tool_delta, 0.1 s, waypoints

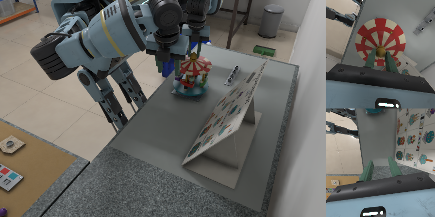R 18 419 650, 6 97 25, 96 2 -30, 42. L 135 550 980, 0 100 0, 99 0 -13, 27. Base. Camera 1549, 0 66 75, 100 0 0

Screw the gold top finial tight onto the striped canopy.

R500499499501500499500 L500500500500500511473 B500500500
